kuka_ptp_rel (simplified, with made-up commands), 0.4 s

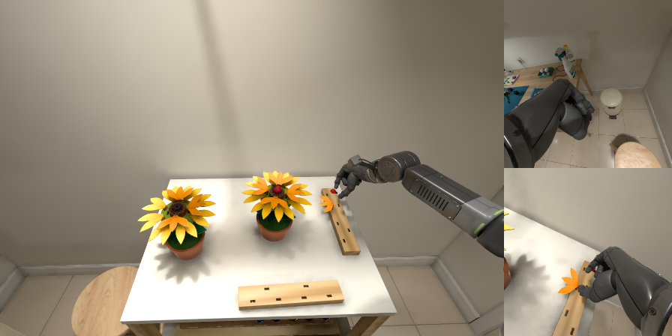R joints 34 64 -36 80 70 -46 26, 530 -456 915, 7 29 -96, 97 -25 -1, 17, tips 15 24 125, 15 69 126, 6 44 74, -10 40 66, -21 39 60. L joints 78 73 -67 84 45 -94 111, 487 609 1097, 34 4 -94, 15 -99 2, 0, tips 21 -44 80, 18 -47 124, 6 -44 74, -10 -40 67, -22 -39 60. Torso joints 362. Base. Head -16 39. Camera 76 -24 1465, 74 -21 -63, -28 -96 0

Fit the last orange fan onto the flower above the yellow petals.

R: PTP_REL {A1 -1.97, A2 -3.11, A3 -0.77, A4 -3.99, A5 -0.79, A6 3.91, A7 -2.28}
R: GRIP(16.9)
